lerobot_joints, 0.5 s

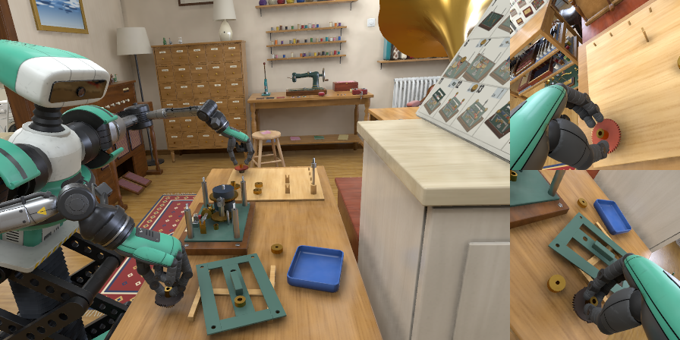R joints 81 97 -58 131 83 -56 19, 477 -302 46, 1 -1 -100, 94 33 0, 4, tips 15 37 123, 23 54 125, 6 57 125, -10 43 56, -22 42 51. L joints 108 90 -83 117 67 -69 46, 536 401 54, 0 0 -100, -97 -25 0, 25, tips 15 -27 124, 24 -67 125, 6 -67 126, -10 -40 66, -21 -39 59. Torso joints 114. Base. Camera 690 -790 435, -8 94 -33, 100 7 -6
{"right_j1.pos": 80.7, "right_j2.pos": 96.6, "right_j3.pos": -58.5, "right_j4.pos": 130.9, "right_j5.pos": 83.2, "right_j6.pos": -55.8, "right_j7.pos": 19.2, "right_grip.pos": 4, "right_thumb_x.pos": 14.8, "right_thumb_y.pos": 36.6, "right_thumb_z.pos": 123.3, "right_index_x.pos": 23.4, "right_index_y.pos": 54.1, "right_index_z.pos": 124.9, "right_middle_x.pos": 5.9, "right_middle_y.pos": 57.0, "right_middle_z.pos": 124.6, "right_ring_x.pos": -9.9, "right_ring_y.pos": 42.8, "right_ring_z.pos": 55.6, "right_little_x.pos": -21.7, "right_little_y.pos": 41.6, "right_little_z.pos": 50.6, "left_j1.pos": 107.5, "left_j2.pos": 89.8, "left_j3.pos": -83.3, "left_j4.pos": 117.1, "left_j5.pos": 67.2, "left_j6.pos": -68.5, "left_j7.pos": 45.6, "left_grip.pos": 26, "left_thumb_x.pos": 14.8, "left_thumb_y.pos": -26.7, "left_thumb_z.pos": 124.1, "left_index_x.pos": 23.6, "left_index_y.pos": -66.8, "left_index_z.pos": 125.2, "left_middle_x.pos": 6.5, "left_middle_y.pos": -67.1, "left_middle_z.pos": 125.7, "left_ring_x.pos": -10.0, "left_ring_y.pos": -40.0, "left_ring_z.pos": 65.8, "left_little_x.pos": -21.0, "left_little_y.pos": -39.3, "left_little_z.pos": 59.4, "t1.pos": 114.1, "forward.pos": 0.0, "left.pos": 0.0, "turn_left.pos": 0.0}

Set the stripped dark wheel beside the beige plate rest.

{"right_j1.pos": 79.5, "right_j2.pos": 97.6, "right_j3.pos": -59.7, "right_j4.pos": 132.1, "right_j5.pos": 80.3, "right_j6.pos": -52.8, "right_j7.pos": 20.5, "right_grip.pos": 0, "right_thumb_x.pos": 15.1, "right_thumb_y.pos": 49.8, "right_thumb_z.pos": 118.4, "right_index_x.pos": 22.2, "right_index_y.pos": 47.0, "right_index_z.pos": 121.8, "right_middle_x.pos": 5.5, "right_middle_y.pos": 49.9, "right_middle_z.pos": 121.5, "right_ring_x.pos": -10.1, "right_ring_y.pos": 42.4, "right_ring_z.pos": 56.0, "right_little_x.pos": -21.1, "right_little_y.pos": 41.1, "right_little_z.pos": 51.0, "left_j1.pos": 106.4, "left_j2.pos": 90.2, "left_j3.pos": -84.0, "left_j4.pos": 117.3, "left_j5.pos": 66.2, "left_j6.pos": -67.0, "left_j7.pos": 46.2, "left_grip.pos": 26, "left_thumb_x.pos": 14.9, "left_thumb_y.pos": -26.3, "left_thumb_z.pos": 124.2, "left_index_x.pos": 23.6, "left_index_y.pos": -67.1, "left_index_z.pos": 125.2, "left_middle_x.pos": 6.5, "left_middle_y.pos": -67.2, "left_middle_z.pos": 125.7, "left_ring_x.pos": -10.1, "left_ring_y.pos": -39.9, "left_ring_z.pos": 65.6, "left_little_x.pos": -20.7, "left_little_y.pos": -39.3, "left_little_z.pos": 59.5, "t1.pos": 114.2, "forward.pos": 0.0, "left.pos": 0.0, "turn_left.pos": 0.0}
